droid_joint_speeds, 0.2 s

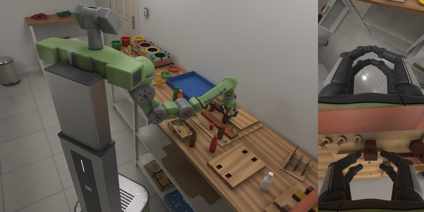R joints 38 26 42 49 136 127 40, 558 -560 79, 22 -14 -97, 53 85 0, 44, tips 18 -30 147, 18 30 147, -18 30 147, -18 -30 147. L joints 31 -27 64 108 44 -123 102, 460 418 183, 62 35 -70, 12 -93 -35, 0, tips 18 8 141, 18 -3 142, -18 -5 141, -18 5 141. Torso joints 661. Base. Camera -671 -682 961, 72 37 -59, 48 -88 4

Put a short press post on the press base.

[0.00, 0.00, 0.00, 0.00, 0.00, 0.00, 0.00, 0.73, 0.000, 0.025, 0.000, 0.000, -0.024, 0.000, 0.000, -0.024, 0.000, 0.000, 0.024, 0.000, 0.00, 0.00, 0.00, 0.00, 0.00, 0.00, 0.00, 0.97, 0.000, 0.048, 0.027, 0.000, -0.065, 0.040, 0.000, -0.059, 0.039, 0.000, 0.068, 0.039, 0.000, 0.000, 0.000, 0.00]
